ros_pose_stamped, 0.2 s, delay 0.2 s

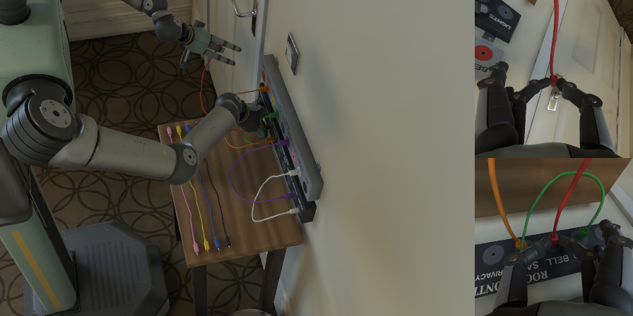R 654 106 105, 56 20 -81, -11 98 17, 5, tips 0 -12 143, 23 77 145, 0 11 147, -23 78 145. L 551 333 258, 66 28 -70, -54 82 -19, 7, tips 0 12 145, 23 -78 145, 0 -12 146, -23 -78 146. Base. Camera 241 -971 1551, 17 55 -82, 97 -24 4
right_pose: {position: {x: 0.6539, y: 0.1056, z: 0.1050}, orientation: {x: -0.025, y: 0.950, z: 0.098, w: 0.296}}
right_gripper: {position: 0.0053}
right_thumb: {thumb_x: 0.0000, thumb_y: -0.0117, thumb_z: 0.1426}
right_index: {index_x: 0.0230, index_y: 0.0775, index_z: 0.1449}
right_middle: {middle_x: 0.0000, middle_y: 0.0113, middle_z: 0.1465}
right_ring: {ring_x: -0.0230, ring_y: 0.0776, ring_z: 0.1447}
left_pose: {position: {x: 0.5508, y: 0.3330, z: 0.2581}, orientation: {x: -0.300, y: 0.871, z: 0.024, w: 0.389}}
left_gripper: {position: 0.0070}
left_thumb: {thumb_x: 0.0000, thumb_y: 0.0123, thumb_z: 0.1447}
left_index: {index_x: 0.0230, index_y: -0.0781, index_z: 0.1455}
left_middle: {middle_x: 0.0000, middle_y: -0.0124, middle_z: 0.1463}
left_ring: {ring_x: -0.0230, ring_y: -0.0781, ring_z: 0.1455}
base: {forward: 0.0000, left: 0.0000, turn_left: 0.000}

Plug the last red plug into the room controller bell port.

right_pose: {position: {x: 0.6526, y: 0.1055, z: 0.1057}, orientation: {x: -0.026, y: 0.949, z: 0.098, w: 0.297}}
right_gripper: {position: 0.0169}
right_thumb: {thumb_x: 0.0000, thumb_y: -0.0206, thumb_z: 0.1448}
right_index: {index_x: 0.0230, index_y: 0.0988, index_z: 0.1326}
right_middle: {middle_x: 0.0000, middle_y: 0.0181, middle_z: 0.1466}
right_ring: {ring_x: -0.0230, ring_y: 0.0995, ring_z: 0.1315}
left_pose: {position: {x: 0.5501, y: 0.3329, z: 0.2585}, orientation: {x: -0.300, y: 0.871, z: 0.024, w: 0.389}}
left_gripper: {position: 0.0000}
left_thumb: {thumb_x: 0.0000, thumb_y: -0.0040, thumb_z: 0.1375}
left_index: {index_x: 0.0230, index_y: -0.0780, index_z: 0.1455}
left_middle: {middle_x: 0.0000, middle_y: 0.0115, middle_z: 0.1344}
left_ring: {ring_x: -0.0230, ring_y: -0.0780, ring_z: 0.1456}
base: {forward: -0.0001, left: 0.0000, turn_left: 0.000}
